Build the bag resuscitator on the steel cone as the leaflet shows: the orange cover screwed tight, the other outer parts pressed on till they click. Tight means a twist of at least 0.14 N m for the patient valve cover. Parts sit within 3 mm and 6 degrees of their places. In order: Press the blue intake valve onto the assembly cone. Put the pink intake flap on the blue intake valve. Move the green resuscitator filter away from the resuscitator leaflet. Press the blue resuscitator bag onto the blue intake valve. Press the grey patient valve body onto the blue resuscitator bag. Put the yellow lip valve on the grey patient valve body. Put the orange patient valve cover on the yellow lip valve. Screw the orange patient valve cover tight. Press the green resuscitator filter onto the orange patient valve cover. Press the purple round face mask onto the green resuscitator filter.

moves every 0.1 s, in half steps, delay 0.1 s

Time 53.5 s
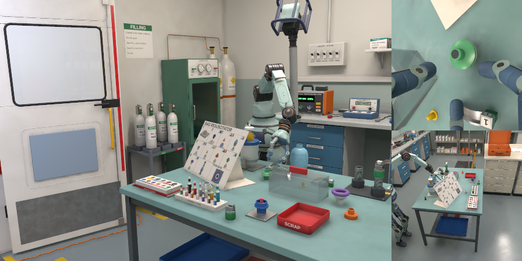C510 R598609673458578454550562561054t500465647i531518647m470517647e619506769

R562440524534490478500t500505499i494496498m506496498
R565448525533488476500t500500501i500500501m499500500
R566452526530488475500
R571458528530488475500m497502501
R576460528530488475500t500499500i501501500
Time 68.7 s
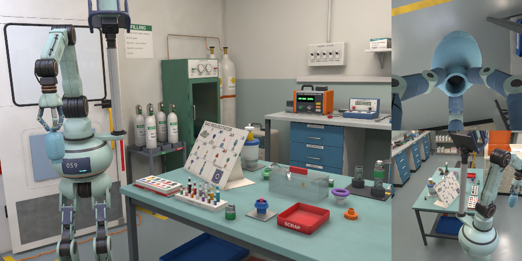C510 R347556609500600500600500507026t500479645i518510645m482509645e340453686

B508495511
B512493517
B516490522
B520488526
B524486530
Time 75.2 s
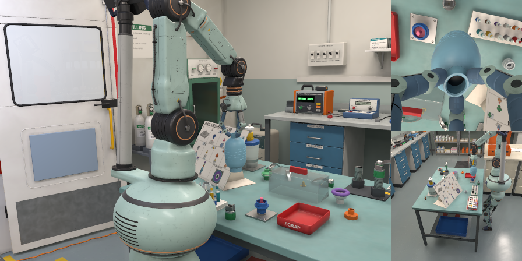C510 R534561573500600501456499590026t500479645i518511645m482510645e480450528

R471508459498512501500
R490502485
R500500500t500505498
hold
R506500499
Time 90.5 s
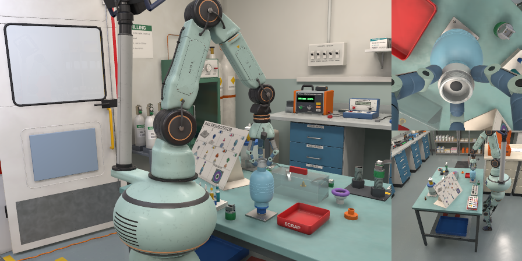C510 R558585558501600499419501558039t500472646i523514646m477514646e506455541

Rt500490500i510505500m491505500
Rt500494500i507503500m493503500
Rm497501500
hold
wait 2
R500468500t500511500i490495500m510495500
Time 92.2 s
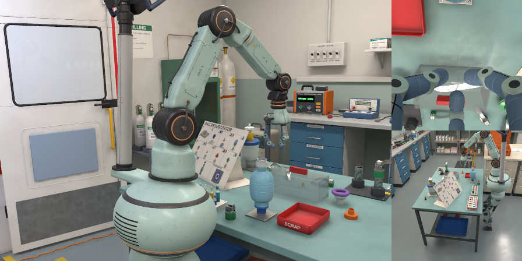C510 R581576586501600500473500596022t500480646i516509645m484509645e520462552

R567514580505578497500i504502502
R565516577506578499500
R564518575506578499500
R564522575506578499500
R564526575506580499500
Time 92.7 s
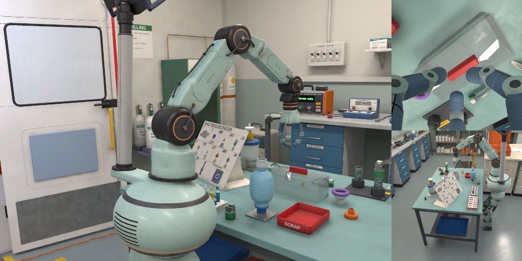C510 R599580608503600502543497590027t500478647i518510646m482511647e534476564

R562536576507578501500
R560546572507576501500
R558562567505576502500
R551576559504572500500
R540590547506566499500
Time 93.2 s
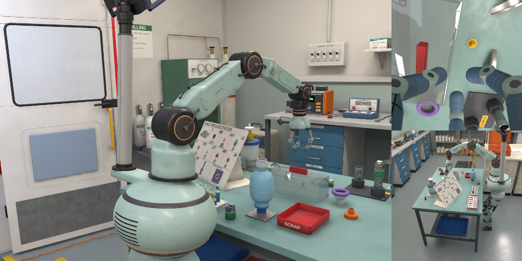C510 R615591628504600504592495539027t500478647i518510646m482511647e547500576

R529598534506560499500
R517602520507554501500
R510600511504544500500
R506582503504530500500
R503562501502520499500
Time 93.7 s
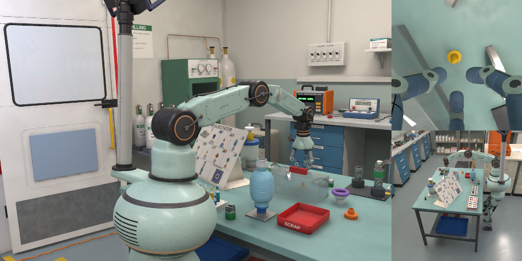C510 R622616636505600506599496486027t500478647i518510646m482511647e554526583

R502530499502510499500
R500512500
hold
R500500500
R500500500500498500500
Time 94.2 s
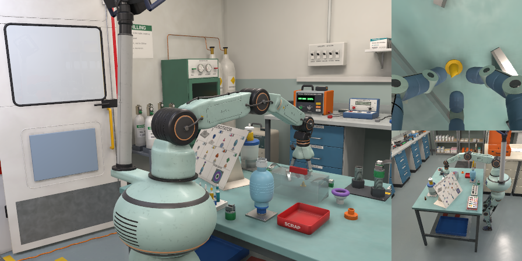C510 R623625636506600506597496477027t500478647i518510646m482511647e555531583

R500502500500490500500
R501504497499480498500
R500504496497474499500
R501506497497476499500t500501500m501500500
R501518497499486498500t500504499i496498498m505497498
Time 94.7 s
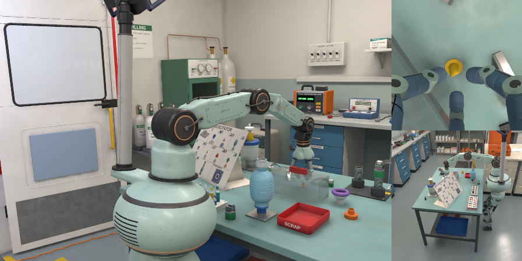C510 R623625636506600506599495490027t500478647i518510646m482511647e555532583

R500528500t500505500i496498500m505497500
R500534500t500505500
R500534500t500504501i498499501m503498501
R500520500t500504500i496498500m504498500
Rt500505500i496498500m505497500
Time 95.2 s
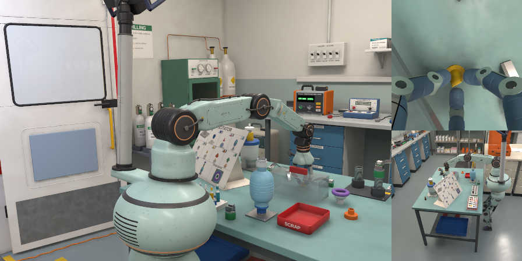C510 R623633636506600506600494496017t500484647i515509646m486508647e555537583

R500500500t500505500i496498500m505497500
Rt500501499i499499499m502499499
Rt500504497i494496496m506496495
Rt500508495i489494493m511494492
R500496500t500510495i488493493m512493492
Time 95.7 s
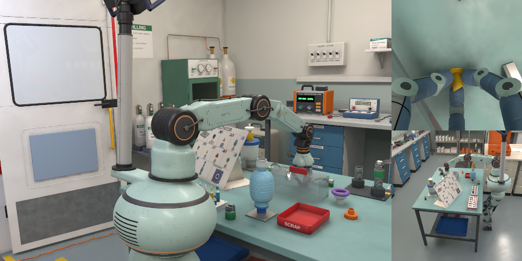C510 R623633636506600506600494496011t500487647i513507646m489506647e555537583

R500468500500498500500
R500436500
R496410497500496500500
R495396494500492500500m511493494
R489392488498490501500
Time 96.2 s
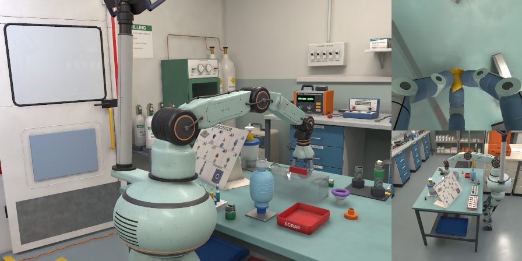C510 R623621635506600507600494498009t500488646i512507646m490506646e554527582

R483394480499490503500
R476400472499490503500
R468404460498488501500
R457416448500486500500
R448430439501486502500
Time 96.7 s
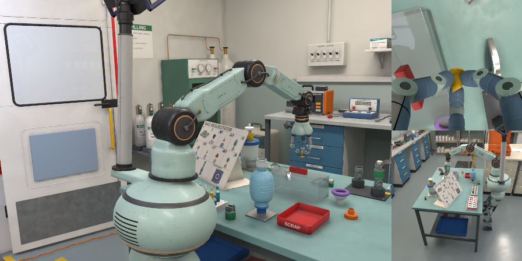C510 R617594629505600507600494508009t500488646i512507646m490506646e548502576

R440446430499486503500
R436456425498486501500
R433466420498486501500
R432472418499486503500
R432476418499484503500
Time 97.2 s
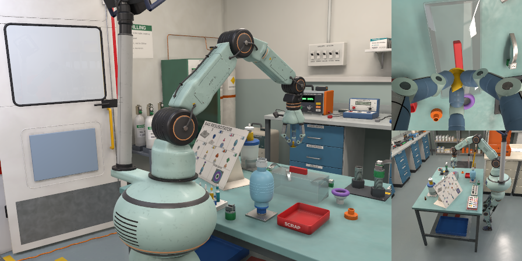C510 R601579610504600508598494521009t500488646i512507646m490506646e534476563

R432478418498484501500
R430476419498486501500
R432472418499486503500
R433468420499486503500
R434466422498488501500
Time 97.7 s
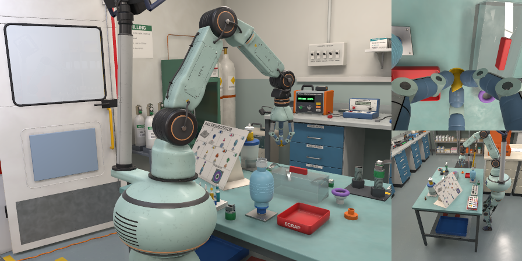C510 R583572588503600509594494534009t500488646i512507646m490506646e518461549

R434462422498488501500
R434462422499490503500
R437466423499492503500
R441476427498492501500
R456500446498494501500
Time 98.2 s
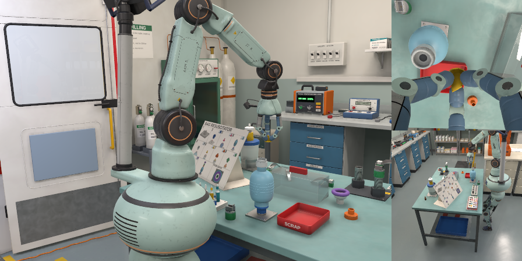C510 R565563566501600509590495544009t500488646i512507646m490506646e496452536

R474520468
R491520487
hold
hold
hold
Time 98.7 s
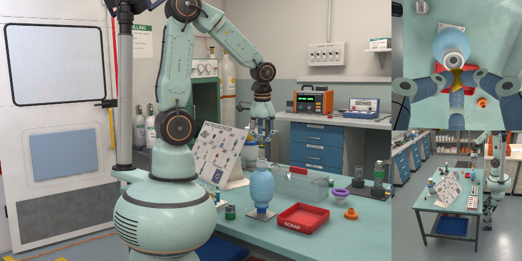C510 R558565558501600509589495546009t500488646i512507646m490506646e490451534

R501526502493498499500
R501548502487498500500
R501550502489500501500
R500538500
R499526498
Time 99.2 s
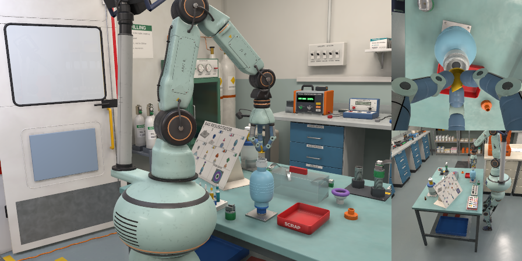C510 R558572558501600502588498547009t500488646i512507646m490506646e496452536

R500516500
R500508500
hold
hold
hold
R498502501
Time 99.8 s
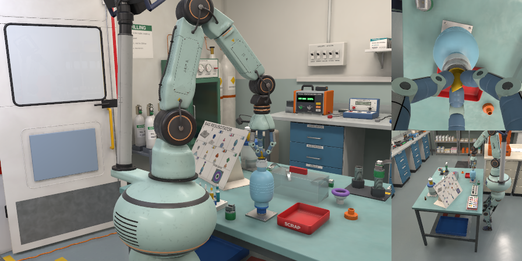C510 R558577558501600502588498547009t500488646i512507646m490506646e499453537

R499504503
R498508501
R500510500
R500508500
Ri490494495
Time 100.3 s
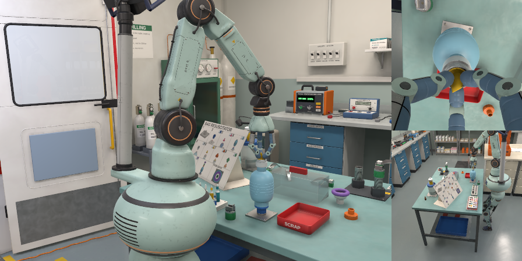C510 R558578558501600502588498547009t500488646i511507645m490506646e501453538

R500502500
hold
hold
hold
Rt500505498i495497498m506496497
R500498500t500501500i499500500m501500500
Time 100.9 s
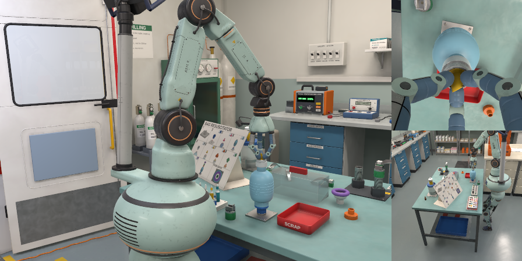C510 R558579558501600502588498547009t500488646i512507646m490506646e501453538

Rt500498500i502501500m498501500
Rt500496500i504502500m496502500
Rt500492499i507504499m493504499
Rt500493500i506503500m493504500
Ri503502500m495503500
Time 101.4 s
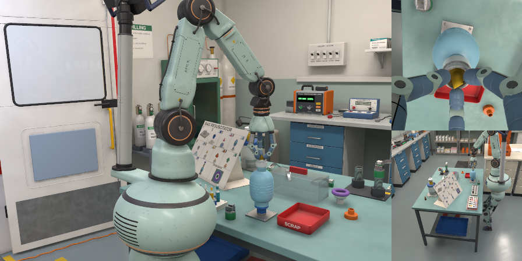C510 R558578558501600502588498547021t500481646i516510646m485509646e501453538

hold
hold
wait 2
R500470500t500489500i510506501m490506500
R504444500t500484500i514508501m486508500
R529450496500496500500
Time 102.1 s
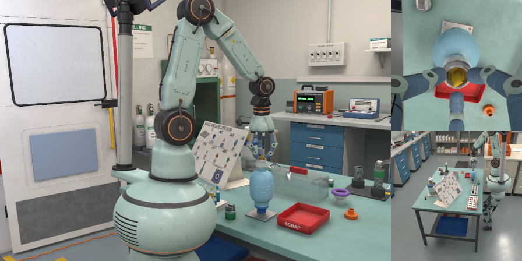C510 R558576558501600502588498547031t500476646i520512646m480512646e499453537

R561474491500492500500t500492500i508504500
R582510489498488501500
R589538489498486501500
R588552488500484500500
R587554486499482498500
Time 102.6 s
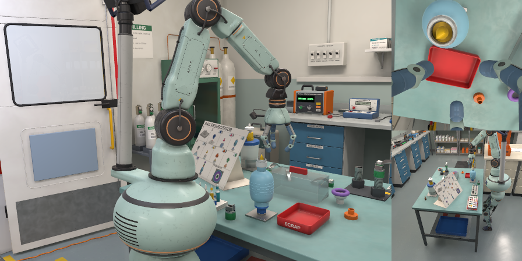C510 R574573556500600502584499554060t500462647i533519647m467519647e509455539

R586554487499480498500
R587554488499480498500
R589554489499480498500
R588554488499478498500
R587554488499478498500
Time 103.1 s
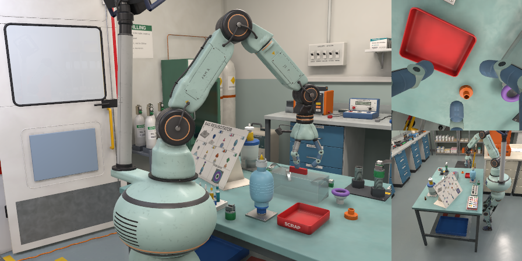C510 R598587553499600501573500568060t500462647i533519647m467519647e533468541

R588554488499478498500
R588554488499480498500
R587556488501480497500
R584558488501482497500
R581562487499484498500
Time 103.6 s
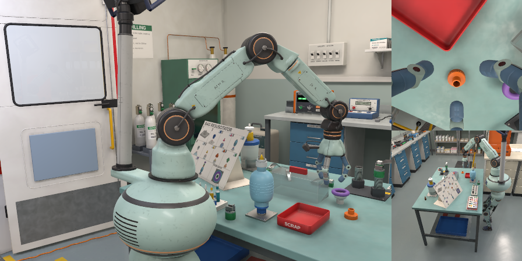C510 R622602550499600501558500581060t500462647i533519647m467519647e554487541

R574566490499486498500
R560568493499488498500
R538562496499492498500
R519552497501494497500
R506528499
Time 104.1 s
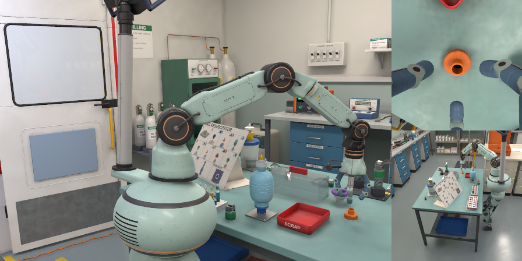C510 R639619547498600500548501588060t500462647i533519647m467519647e567510540

hold
R501500502499500498500
hold
hold
R498516501i499500500
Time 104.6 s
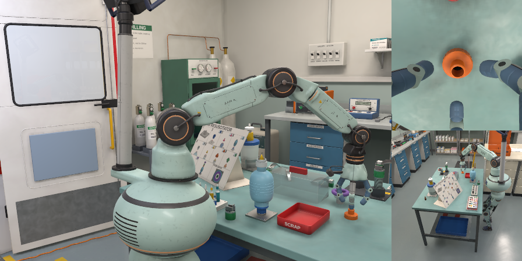C510 R640622547500600500547500588060t500462647i533519647m467519647e568512540

R498530501t500506499i492496498m507496498
R499536503t500503500i498499500m502499500
R501534502t500506499i492495498m508496498
R499536503t500503501i497498501m502499501
R499532503t500504501m503498501
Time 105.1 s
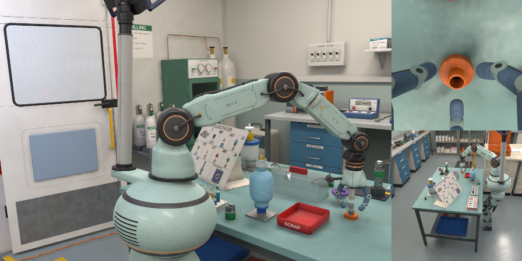C510 R640629548500600500547500588051t500466646i529517646m471517646e569517540

R498520501t500504501i497498501m502499502
R500506500t500505500i496498500m503498500
Ri495497500m505497500
Rt500507498i492495497m508495497
Rt500514494i483490492m517490492
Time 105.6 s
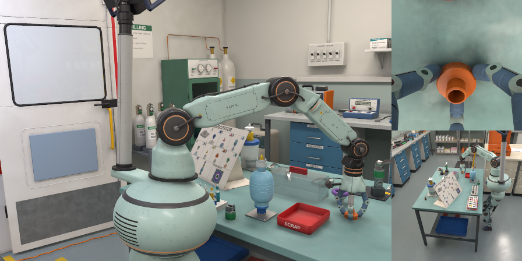C510 R640634548500600500547500588042t500471647i525514647m474515647e570520541

Rt500521491i475485486m525486487
R500496500m524486487
R500468500500498500500
R496436502500494500500
R481414503500486500500
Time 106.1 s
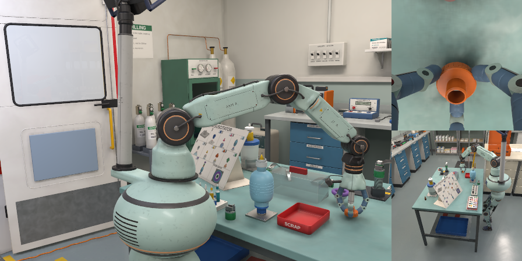C510 R640629548500600500546500589039t500472646i523514646m476514646e570518541

R462406504500478500500
R441410508500474500500
R426422510499470503500
R418428511499466503500
R415432511499464503500
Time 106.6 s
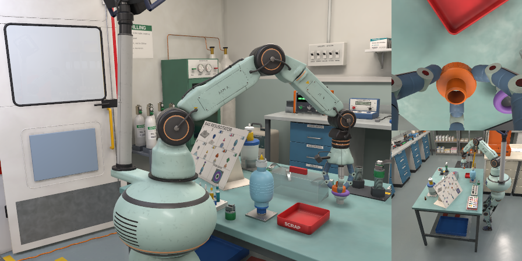C510 R625606550500600500525500597039t500472646i523514646m476514646e558494541

R415436511501462502500
R418440511501462502500
R421440512499462503500
R421442512499462503500
R420442511499462503500
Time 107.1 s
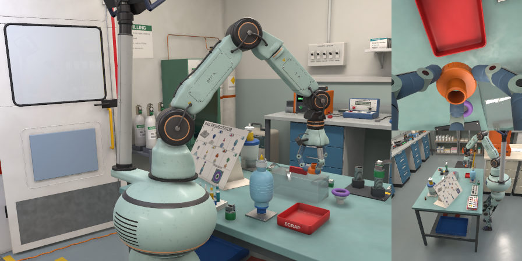C510 R603590553500600500490500600039t500472646i523514646m476514646e540473542

R418440511499460503500
R416438512501462502500
R413436512501462502500
R413436512500464500500
R413436512499468503500
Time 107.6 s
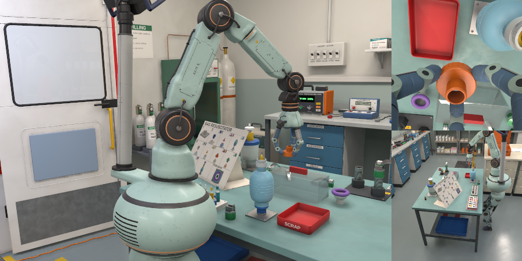C510 R580573555500600500456500590039t500472646i523514646m476514646e516458540

R412444512499472503500
R414456513501476502500i477484487
R433486510501484502500
R460516505499490503500
R483520502
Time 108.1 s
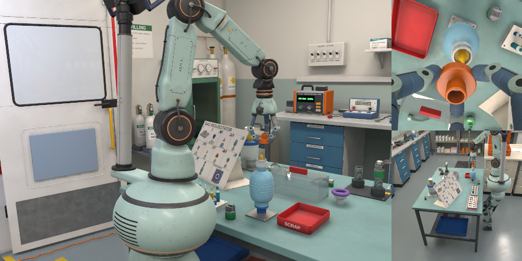C510 R560563558500600500438500578039t500472647i524514646m476514646e493451535

hold
hold
Rm522487489
R501504502
R501526502497500499500
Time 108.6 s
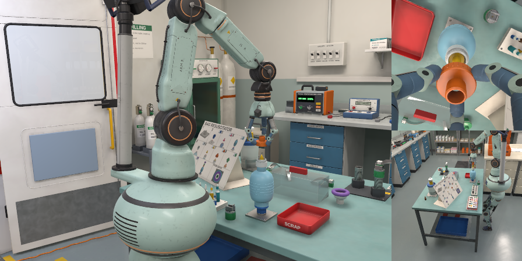C510 R558565558499600500437500577039t500472647i524513646m477514646e493451535

R498550501493500499500
R496552500
R498540501
R500528500
R500520500
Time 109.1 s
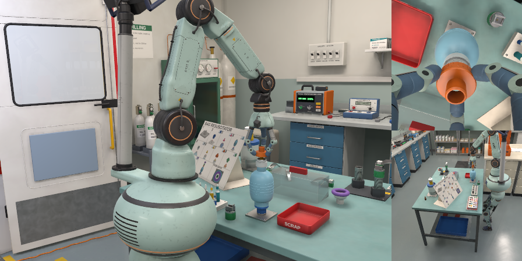C510 R558576558500600496437503577039t500472647i524513646m477514646e500453538

R500514500
R500512500499500498500
hold
hold
hold
